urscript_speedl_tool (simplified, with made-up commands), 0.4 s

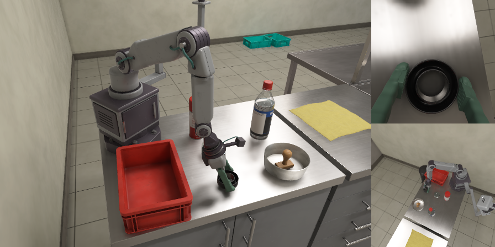R 137 640 631, 41 91 -4, -9 0 -100, 69. Camera 1488, 0 56 83, 100 1 0

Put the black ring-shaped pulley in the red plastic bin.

speedl(in_tool([0.024, 0.000, -0.054, 0.00, 0.00, 0.00]), a=5)
rq_move(91)
